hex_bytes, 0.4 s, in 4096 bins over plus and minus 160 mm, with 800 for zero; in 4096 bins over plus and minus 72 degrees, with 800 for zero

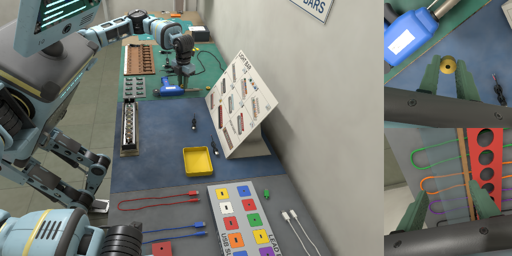R -107 689 205, 0 100 0, 99 0 17, 61. L -16 679 1088, 0 100 0, 75 0 -66, 23. Base. Camera 770, 3 66 75, 100 -4 0

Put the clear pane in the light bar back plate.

6E07F8A62800800800731800800800800800800D8E800800800
